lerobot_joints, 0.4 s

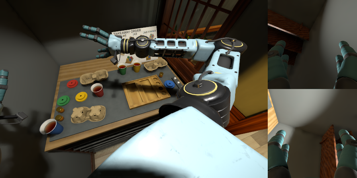R joints 55 88 -58 128 -22 -2 90, 532 -198 1255, 78 62 -2, -18 26 95, 112, tips 19 -66 131, 19 66 131, -19 66 131, -19 -66 131. L joints 8 29 -14 135 -5 -33 -27, 545 160 1262, 94 -27 22, 34 82 -46, 112, tips 19 66 131, 19 -66 131, -19 -66 131, -19 66 131. Torso joints 791. Base. Head -43 54. Camera 106 -51 1481, 43 -40 -81, -68 -73 0
{"right_j1.pos": 54.9, "right_j2.pos": 87.8, "right_j3.pos": -58.2, "right_j4.pos": 128.4, "right_j5.pos": -22.1, "right_j6.pos": -2.0, "right_j7.pos": 90.3, "right_grip.pos": 100, "right_thumb_x.pos": 18.6, "right_thumb_y.pos": -65.8, "right_thumb_z.pos": 131.1, "right_index_x.pos": 18.6, "right_index_y.pos": 65.7, "right_index_z.pos": 131.2, "right_middle_x.pos": -18.6, "right_middle_y.pos": 65.8, "right_middle_z.pos": 131.2, "right_ring_x.pos": -18.6, "right_ring_y.pos": -65.8, "right_ring_z.pos": 131.2, "left_j1.pos": 7.7, "left_j2.pos": 29.5, "left_j3.pos": -13.9, "left_j4.pos": 135.4, "left_j5.pos": -5.0, "left_j6.pos": -33.4, "left_j7.pos": -27.1, "left_grip.pos": 100, "left_thumb_x.pos": 18.6, "left_thumb_y.pos": 66.0, "left_thumb_z.pos": 131.1, "left_index_x.pos": 18.6, "left_index_y.pos": -66.1, "left_index_z.pos": 131.0, "left_middle_x.pos": -18.6, "left_middle_y.pos": -66.1, "left_middle_z.pos": 131.0, "left_ring_x.pos": -18.6, "left_ring_y.pos": 66.0, "left_ring_z.pos": 131.1, "t1.pos": 790.7, "forward.pos": 0.0, "left.pos": 0.0, "turn_left.pos": 0.0, "pan.pos": -42.9, "tilt.pos": 54.0}

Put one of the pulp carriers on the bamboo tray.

{"right_j1.pos": 68.5, "right_j2.pos": 88.9, "right_j3.pos": -69.6, "right_j4.pos": 120.7, "right_j5.pos": 5.7, "right_j6.pos": -9.7, "right_j7.pos": 52.2, "right_grip.pos": 74, "right_thumb_x.pos": 18.6, "right_thumb_y.pos": -46.9, "right_thumb_z.pos": 131.4, "right_index_x.pos": 18.6, "right_index_y.pos": 47.7, "right_index_z.pos": 131.5, "right_middle_x.pos": -18.6, "right_middle_y.pos": 47.8, "right_middle_z.pos": 131.5, "right_ring_x.pos": -18.6, "right_ring_y.pos": -47.8, "right_ring_z.pos": 131.5, "left_j1.pos": 7.6, "left_j2.pos": 29.4, "left_j3.pos": -13.9, "left_j4.pos": 135.3, "left_j5.pos": -5.0, "left_j6.pos": -33.3, "left_j7.pos": -27.3, "left_grip.pos": 100, "left_thumb_x.pos": 18.6, "left_thumb_y.pos": 66.1, "left_thumb_z.pos": 131.0, "left_index_x.pos": 18.6, "left_index_y.pos": -66.1, "left_index_z.pos": 131.0, "left_middle_x.pos": -18.6, "left_middle_y.pos": -66.1, "left_middle_z.pos": 131.0, "left_ring_x.pos": -18.6, "left_ring_y.pos": 66.1, "left_ring_z.pos": 131.0, "t1.pos": 791.1, "forward.pos": -0.1, "left.pos": 0.0, "turn_left.pos": 0.0, "pan.pos": -42.9, "tilt.pos": 54.0}
